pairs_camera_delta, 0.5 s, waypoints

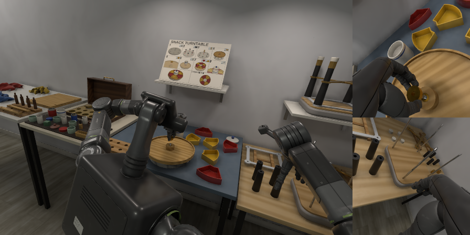R 383 219 621, -8 93 37, 91 -9 41, 96, tips 15 -12 123, 21 106 124, 4 106 125, -13 107 122, -28 104 102. L -29 107 1013, -8 93 37, -36 32 -88, 22, tips 15 -25 124, 24 -62 125, 6 -64 125, -10 -43 56, -22 -42 51. Base. Camera 594, 8 -93 -37

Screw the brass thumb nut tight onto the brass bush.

R: position x=+0 y=+0 z=+0 thumb thumb_x=+0 thumb_y=+0 thumb_z=+0 | L: position x=+1 y=+2 z=+0 grip=-15 thumb thumb_x=+2 thumb_y=-22 thumb_z=-6 index index_x=-3 index_y=+11 index_z=-4 middle middle_x=+0 middle_y=+11 middle_z=-5 ring ring_x=+0 ring_y=+1 ring_z=+0 little little_x=+0 little_y=+0 little_z=+0 | base forward=+0 left=+0 turn_left=+0.0
